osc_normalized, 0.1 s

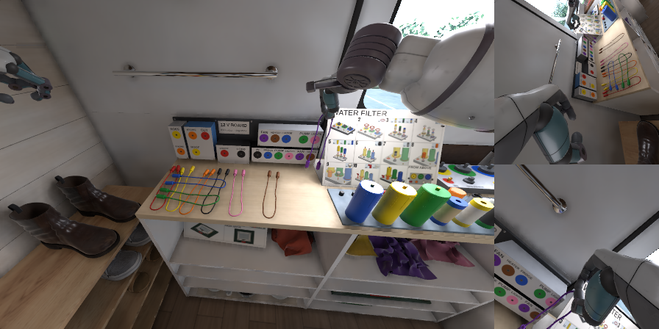R 820 -271 270, 33 -24 -91, 93 -8 36, 0, tips 24 50 135, 28 67 135, 9 56 78. L 694 554 346, 44 25 -86, -51 86 -1, 16, tips 24 -33 133, 26 -84 135, 9 -54 93. Base. Head 0 35. Camera 263 0 454, 81 0 -58, 0 -100 0

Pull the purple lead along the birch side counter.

[0.006, 0.063, -0.002, 0.000, 0.000, 0.000, 1.00, 0.000, 0.000, 0.000, 0.000, 0.000, 0.000, 0.000, 0.000, 0.000, 0.000, 0.000, 0.000, 0.000, 0.000, 0.000, 0.74, 0.000, 0.000, 0.000, 0.000, 0.000, 0.000, 0.000, 0.000, 0.000, 0.000, 0.000, 0.000, 0.000, 0.000]
